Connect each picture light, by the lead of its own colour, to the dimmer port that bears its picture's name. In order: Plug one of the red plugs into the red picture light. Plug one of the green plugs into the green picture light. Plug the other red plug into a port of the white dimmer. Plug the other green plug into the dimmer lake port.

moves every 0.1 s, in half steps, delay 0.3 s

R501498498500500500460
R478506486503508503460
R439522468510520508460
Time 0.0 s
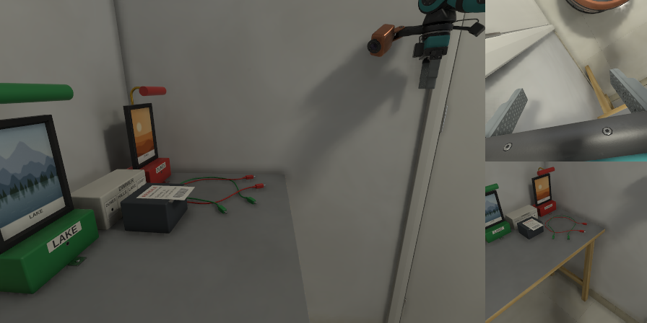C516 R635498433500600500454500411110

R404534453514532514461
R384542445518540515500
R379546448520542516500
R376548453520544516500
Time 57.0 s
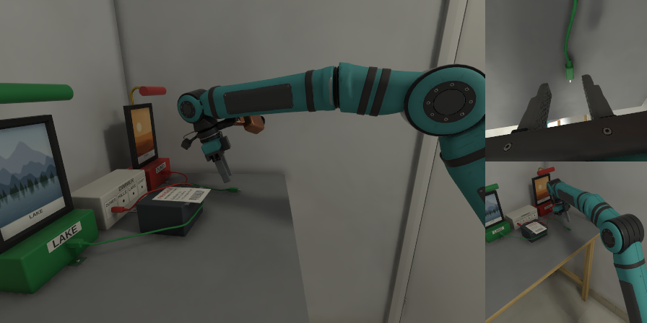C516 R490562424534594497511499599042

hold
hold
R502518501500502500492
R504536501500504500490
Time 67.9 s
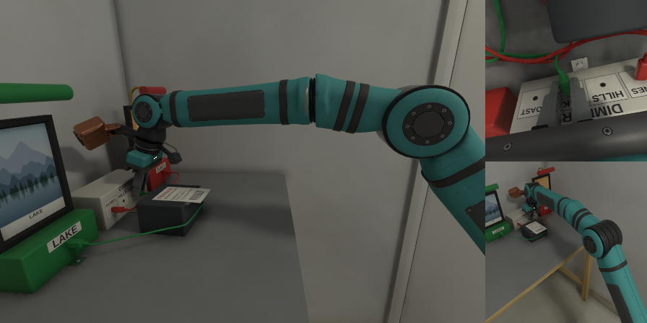C516 R428563402466594504488500401012

hold
R504494501
R511472500
R521448501499500502520
R539420503502500507500
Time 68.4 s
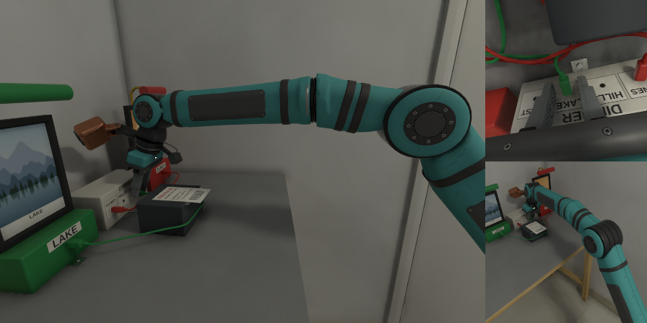C516 R428563402466594504488500401030

R557406506502500513532
R575404499501500520500
R588406487502500524520
R593412472502500524500
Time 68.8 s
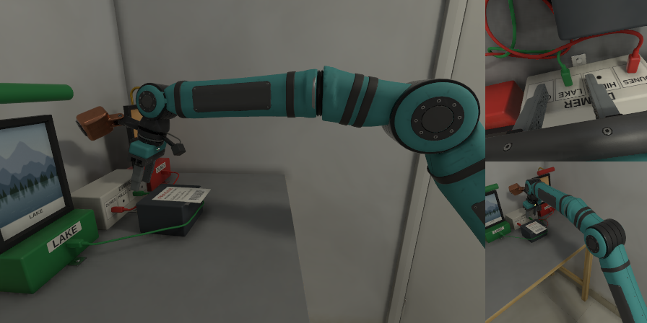C516 R433553403464593504489500401069

R595416462502500524521
R594420457502500524500
R589424460502500524500
R566444471502500518500
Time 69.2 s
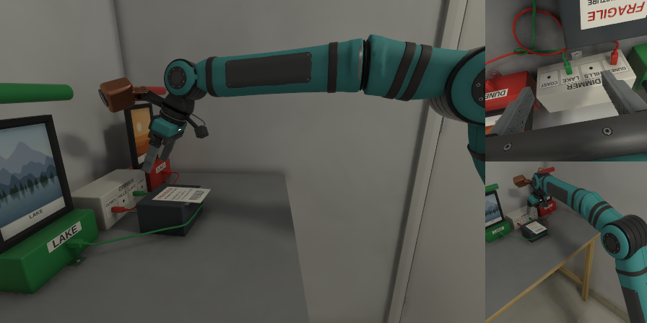C516 R446539399452588505489500401109

R540466484
hold
hold
hold
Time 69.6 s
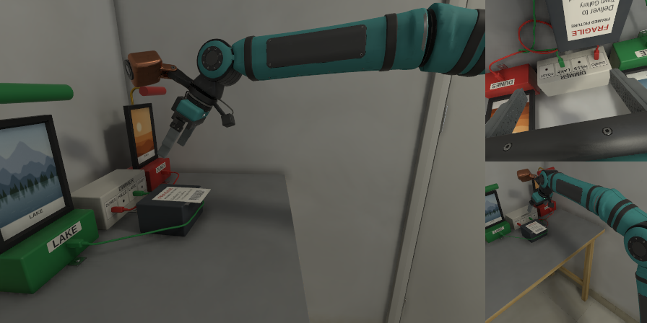C516 R457529394443582506489500401110

hold
hold
hold
R502496501
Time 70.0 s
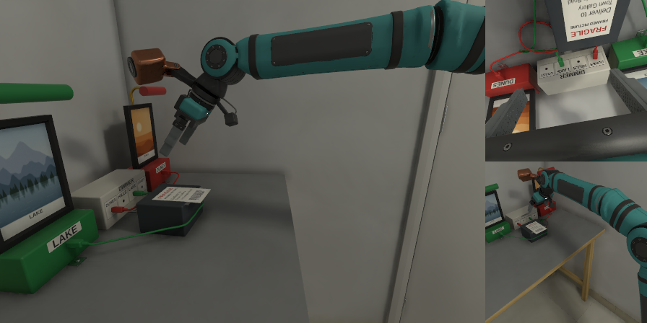C516 R458529394443582506489500401110

hold
hold
hold
hold
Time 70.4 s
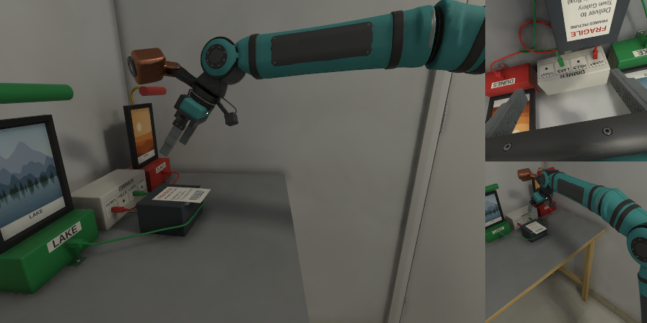C516 R458529394443582506489500401110

hold
hold
hold
hold
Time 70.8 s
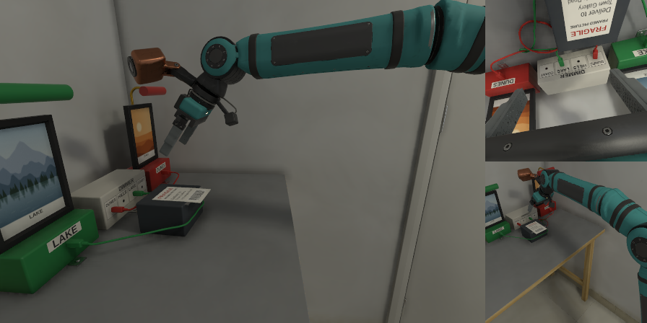C516 R458529394443582506489500401110

done
